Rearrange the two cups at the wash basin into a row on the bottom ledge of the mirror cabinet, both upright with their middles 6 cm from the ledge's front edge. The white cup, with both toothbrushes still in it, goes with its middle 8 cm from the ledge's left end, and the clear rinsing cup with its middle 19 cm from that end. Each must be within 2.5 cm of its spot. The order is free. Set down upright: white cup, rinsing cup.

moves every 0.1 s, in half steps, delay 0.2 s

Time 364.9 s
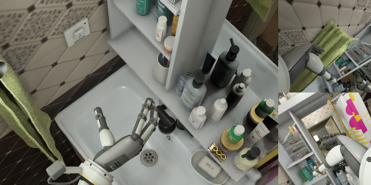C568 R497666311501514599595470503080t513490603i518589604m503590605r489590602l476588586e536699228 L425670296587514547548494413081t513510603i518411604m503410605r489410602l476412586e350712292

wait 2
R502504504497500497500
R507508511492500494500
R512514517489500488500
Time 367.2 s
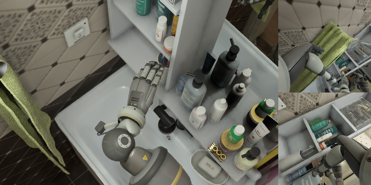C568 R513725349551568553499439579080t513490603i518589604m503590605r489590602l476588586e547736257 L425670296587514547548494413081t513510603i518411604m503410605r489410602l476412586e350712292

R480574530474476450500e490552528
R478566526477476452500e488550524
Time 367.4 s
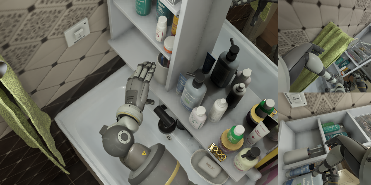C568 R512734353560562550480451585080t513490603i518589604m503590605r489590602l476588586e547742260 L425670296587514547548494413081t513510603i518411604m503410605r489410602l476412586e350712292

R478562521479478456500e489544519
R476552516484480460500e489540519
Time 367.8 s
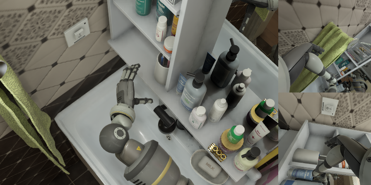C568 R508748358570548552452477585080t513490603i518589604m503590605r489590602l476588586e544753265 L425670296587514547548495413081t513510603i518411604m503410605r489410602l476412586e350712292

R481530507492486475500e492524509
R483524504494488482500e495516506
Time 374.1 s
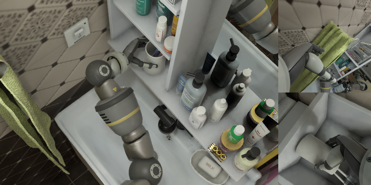C568 R518760389594535504494507600059t513504605i518576606m503575605r490573602l477575592e511772302 L425670296587514547548494413081t513510603i518411604m503410605r489410602l476412586e350712292

R483500520500464500500
R485498518502464501500
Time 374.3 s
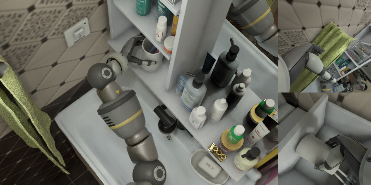C568 R516760392593534516481507598059t513504605i518576606m503575605r490573602l477575592e513772300 L425670296587514547548494413081t513510603i518411604m503410605r489410602l476412586e350712292

R483498517500466500500
R483498517500466500500t499528496m501493500l500498500
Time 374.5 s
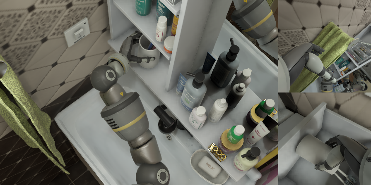C568 R514760395589534529467507594059t513504605i518576606m503575605r490573602l477573592e516772298 L425670296587514547548494413081t513510603i518411604m503410605r489410602l476412586e350712292

R482500519500466500500
R482500522500464500500
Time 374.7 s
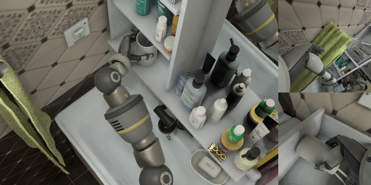C568 R511760397585534540455507589059t513504605i518576606m503575605r490573602l478573592e518772297 L425670296587514547548494413081t513510603i518411604m503410605r489410602l476412586e350712292

R481500523500466500500l499500500
R482500522502472501500
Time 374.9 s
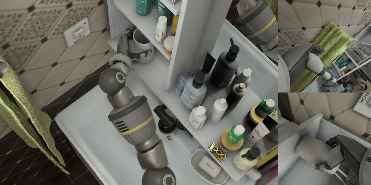C568 R509760400579535551444507582059t513504605i518576606m504575605r490573602l478573592e520772295 L425670296587514547548494413081t513510603i518411604m503410605r489410602l476412586e350712292

R482504519502478501500
R490508512500486500500
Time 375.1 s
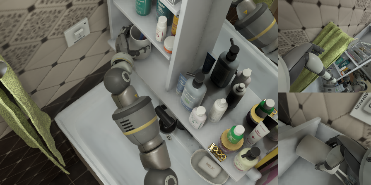C568 R507760402572534560434507575059t513504605i518576606m504575605r490574602l477573591e521771294 L425670296587514547548494413081t513510603i518411604m503410605r489410602l476412586e350712292

R496510505
hold
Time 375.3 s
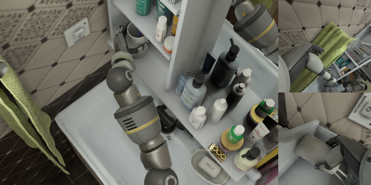C568 R505761404567535566429506570059t513505605i518576606m504575605r490574602l477573591e521771294 L425670296587514547548494413081t513510603i518411604m503410605r489410602l476412586e350712292

Rt500528496i499486500m500492499
hold
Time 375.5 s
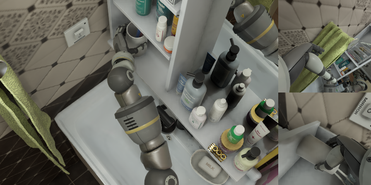C568 R505762405566534566428506569059t512504605i518576606m504575605r490574602l477573591e521771294 L425670296587514547548494413081t513510603i518411604m503410605r489410602l476412586e350712292

hold
R501502498t500514499i500493500m500496500r500498500
Rt499500500i501500500m501500500r500500501
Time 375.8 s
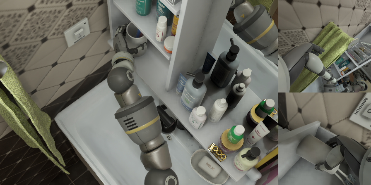C568 R505762405566534566428506569059t513504605i518576606m504575605r490574602l477573591e521771294 L425670296587514547548494413081t513510603i518411604m503410605r489410602l476412586e350712292

R500500500t500499500i500501500m500501500r500501500l500501500
Rm500501500
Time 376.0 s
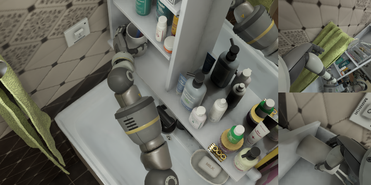C568 R505762405566534566428506569059t512504605i518577606m504575605r490574602l477573591e522771294 L425670296587514547548494413081t513510603i518411604m503410605r489410602l476412586e350712292

Rt500501500i500501500m500501500r500501500l500502500
Rt500500501i500501500m500502500r500502500l500501500
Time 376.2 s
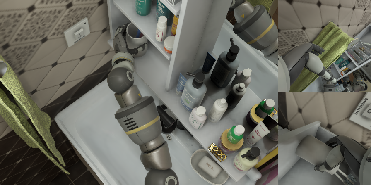C568 R505762405566534566428506569062t512502604i518578606m504576605r490575603l477574591e522771294 L425670296587514547548494413081t513510603i518411604m503410605r489410602l476412586e350712292

Rt500496500i500505500m500505500r500505500l500502500
Rt500492500i500507500m500506500r500508500l500507498
Rt500494500l500508497
Rm499503500
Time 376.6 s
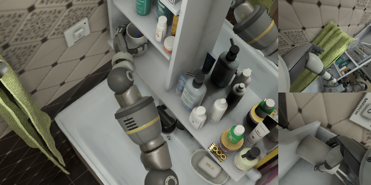C568 R505762405566534566428506569066t512501605i518580606m504579605r490577603l477576591e521771294 L425670296587514547548494413081t513510603i518411604m503410605r489410602l476412586e350712292

R497500497t500497499i499503499m499504500r500504499l500506497
R491498490m499504500r500505499
